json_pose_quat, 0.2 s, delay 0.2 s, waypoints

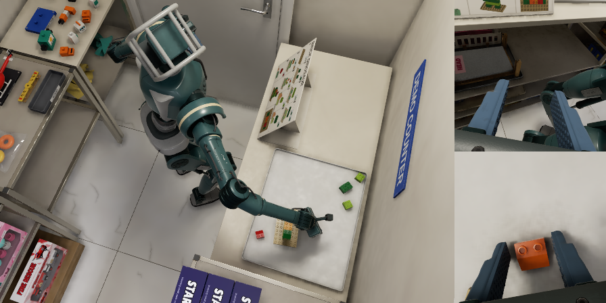R 304 -710 31, 40 -6 -92, -13 -99 1, 46. L 220 249 144, 23 -85 -47, -97 -26 0, 46. Base. Camera -132 -941 1741, 14 37 -92, 89 -45 -5
{"right": {"position": [0.304, -0.710, 0.031], "rotation": [0.016, 0.977, -0.062, 0.205], "gripper": 0.046}, "left": {"position": [0.220, 0.249, 0.144], "rotation": [0.313, 0.679, -0.521, 0.412], "gripper": 0.046}, "base": [0.000, 0.000, 0.000]}

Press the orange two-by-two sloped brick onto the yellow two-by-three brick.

{"right": {"rotation": [0.015, 0.976, -0.063, 0.209], "gripper": 0.000}, "left": {"position": [0.221, 0.249, 0.144], "rotation": [0.315, 0.675, -0.524, 0.413]}}
